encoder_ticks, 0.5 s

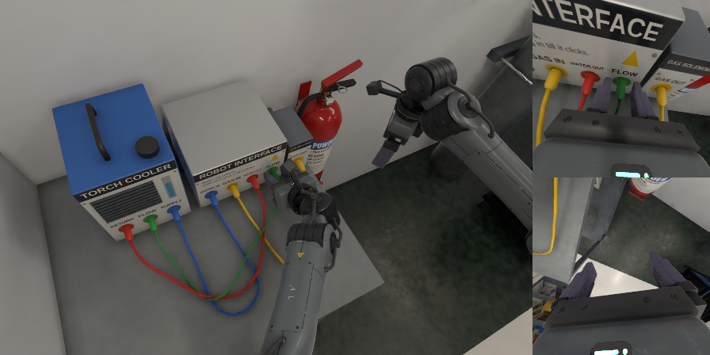R joints 39 -7 -13 70 15 -109 144, 616 -120 150, 1 3 -100, 59 -81 -2, 94. L joints 51 26 -84 72 5 -46 -99, 699 127 61, 84 0 -54, 0 -100 0, 36. Torso joints 549. Base. Camera 341 380 774, 44 -27 -86, -45 -89 6
2488,1971,1898,2848,2216,805,3689,94,2624,2341,1096,2871,2109,1527,916,36,549,0,0,2048

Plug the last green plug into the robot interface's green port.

2488,1971,1898,2849,2216,805,3689,94,2623,2402,1094,3010,2122,1445,911,70,549,0,0,2048
